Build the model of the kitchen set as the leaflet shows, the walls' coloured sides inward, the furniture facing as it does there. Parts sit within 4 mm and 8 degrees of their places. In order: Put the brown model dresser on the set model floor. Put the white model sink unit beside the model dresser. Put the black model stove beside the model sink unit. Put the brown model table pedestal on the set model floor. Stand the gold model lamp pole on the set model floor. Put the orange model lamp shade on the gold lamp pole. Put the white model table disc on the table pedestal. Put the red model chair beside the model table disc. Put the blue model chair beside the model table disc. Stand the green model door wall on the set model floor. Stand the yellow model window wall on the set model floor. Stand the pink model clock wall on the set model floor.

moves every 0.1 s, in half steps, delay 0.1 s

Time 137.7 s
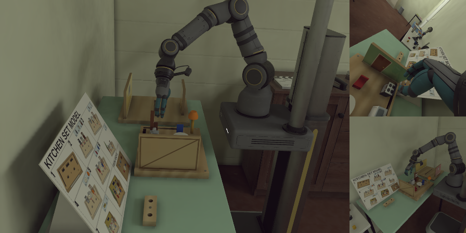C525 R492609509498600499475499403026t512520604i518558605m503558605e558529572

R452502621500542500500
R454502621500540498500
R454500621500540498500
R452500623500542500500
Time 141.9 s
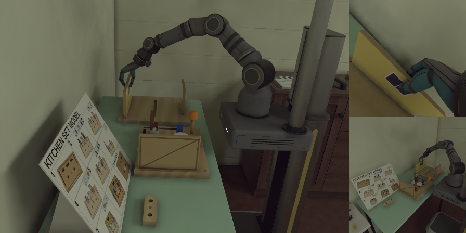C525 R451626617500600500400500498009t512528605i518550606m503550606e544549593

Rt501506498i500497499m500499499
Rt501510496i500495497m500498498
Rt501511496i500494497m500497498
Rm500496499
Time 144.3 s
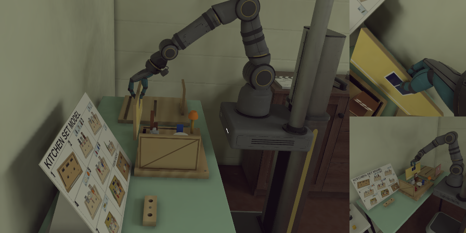C525 R471613544499600504400499498008t513530604i518550605m503550605e564525555

R534498380m501496497
R531502392
R521518423
R511530457
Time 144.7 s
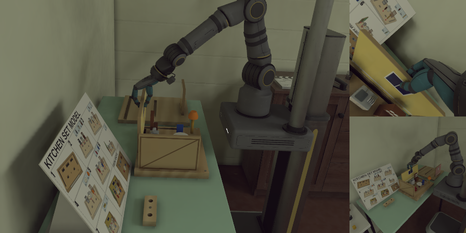C525 R477613525499600505400499498008t513530604i518550605m504550604e566525548

R503528484
hold
hold
hold
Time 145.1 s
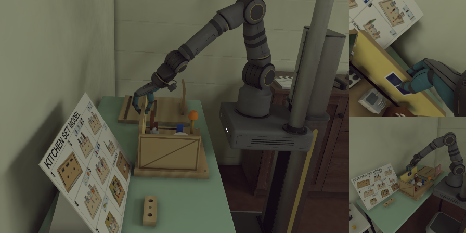C525 R477617522499600505400499498008t513530604i518550605m504550604e565526546

hold
hold
hold
hold
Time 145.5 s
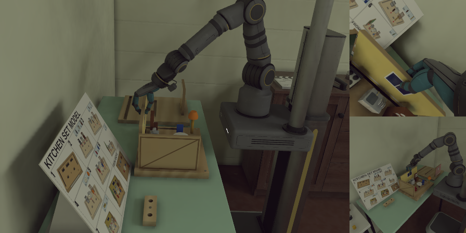C525 R477617522499600505400499498008t513530604i518550605m504550604e565526546

hold
R500504498
R502510494498498500500
R503514492496498500500
R500514494
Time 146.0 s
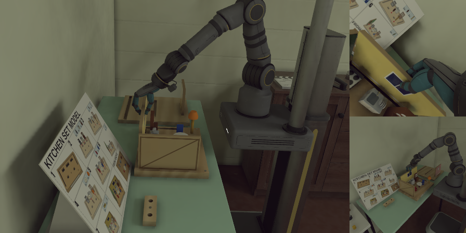C525 R477618522499600504400499497008t513530604i518550605m504550604e564527545

R500512496
R500510498
R500510498
R500510498
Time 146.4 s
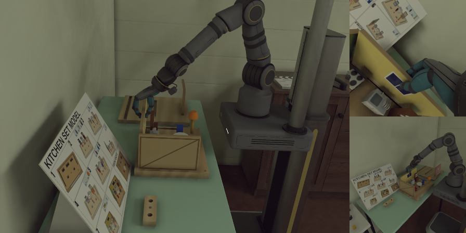C525 R477621521499600503400499497008t513530604i518550605m504550604e563527544

R498508498498500500500
R498506498
R500504502496500500500
R500506504496500500500
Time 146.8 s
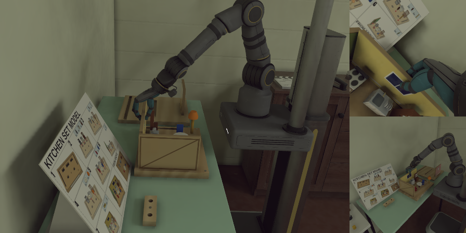C525 R477622520499600502400499497008t513530604i518550605m504550604e563528543

R499506508496500500500
R500508506496500500500
R500510506
R500512504
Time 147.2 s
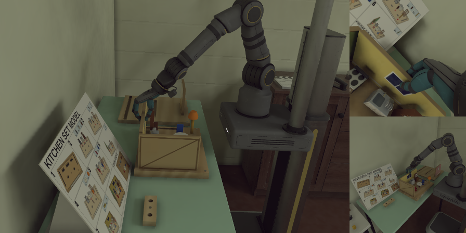C525 R477623521499600500400499497008t513530604i518550605m504550604e562528544

R500510504t501510497i499494498m500496499
hold
hold
hold
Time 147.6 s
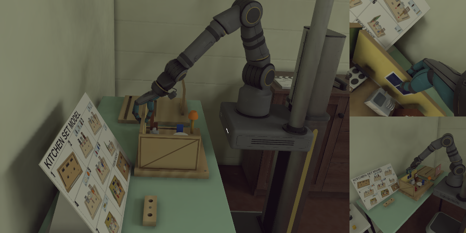C525 R477625521499600499400499497008t513529605i518550605m504550605e562528543

Rt501507498i500495499m500497499
Rt500503500i500498500m500499500
Rt500499500i500501500m500501500
Rt500499500
Rt500498500i500502500m500502500
Rt500498500i500503500m500503500
Rt500495500i500505500m500505500
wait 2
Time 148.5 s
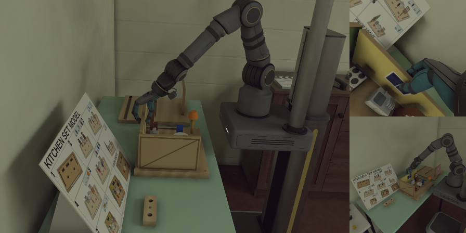C525 R477625521499600500400499497017t513525605i518554605m504555605e562528543

hold
Rt500499500
hold
hold
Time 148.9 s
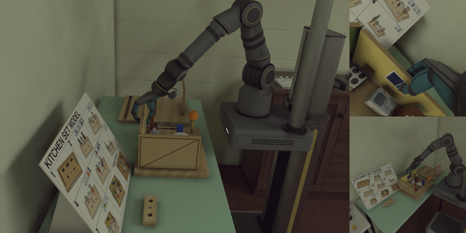C525 R477625521499600499400499497021t513523605i518556605m504556605e562528543

hold
hold
hold
hold
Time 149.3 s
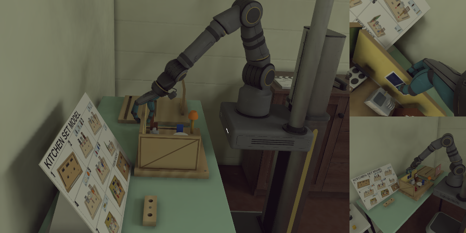C525 R477625521499600499400499497021t513522605i518556605m504556605e562528543

hold
R502474506
R505448514t500498500i500502500m500502500
R515430543
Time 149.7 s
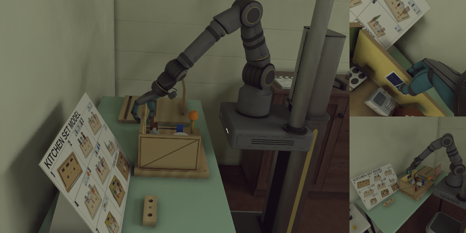C525 R478623521499600499400499497021t513522605i518556605m504556605e563527545

R527434574i500502500
R539454603
R544476617
R548492623
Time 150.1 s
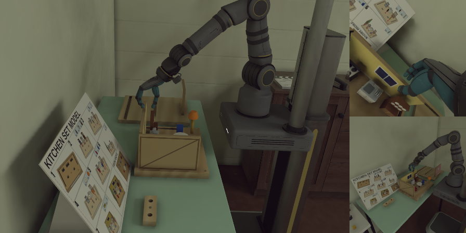C525 R483613535499600499400499497025t512521605i518558605m504558605e574522556

R548496625
R548496625
R548498625502500498500
R546498625
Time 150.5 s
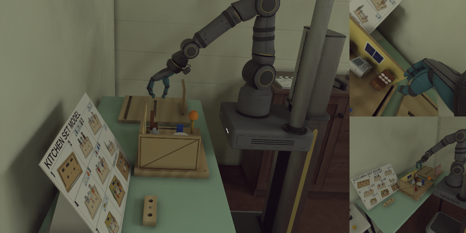C525 R492612556499600499400499497025t512521605i518558605m504558605e584521563

R546500625
R546500625
R546498625
R546498625
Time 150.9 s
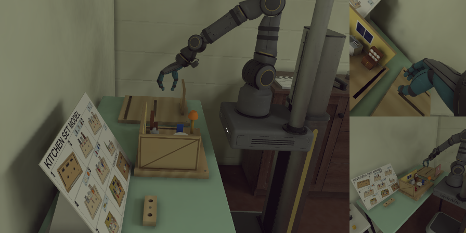C525 R500611578499600499400499497025t512521605i518558605m504558605e592522570

R546498625
R548498625
R546500625
R544504619e507512541
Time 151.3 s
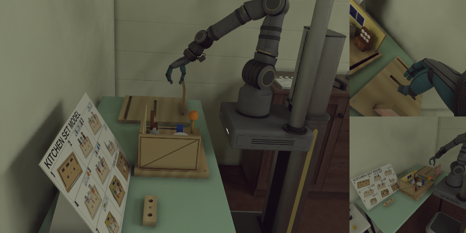C525 R509611600499600499400499497025t512521605i518558605m504558605e596524575

R539512609e505514546
R529528576e503516546
R515538543e499516540
R505532516e498510526
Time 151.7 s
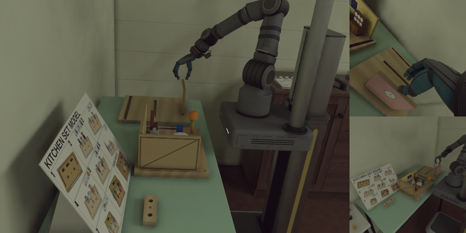C525 R516614617499600499400499497025t512521605i518558605m504558605e596527584

Re497504512
hold
hold
hold
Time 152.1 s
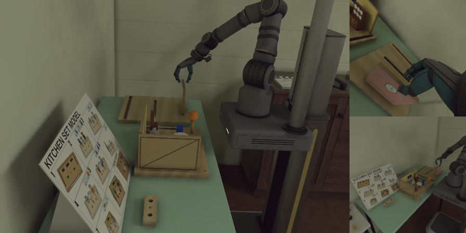C525 R516617618499600500400499497025t512521605i518558605m504558605e596527585

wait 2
R498520500500500498500
R498538498
R498550498
R498544500
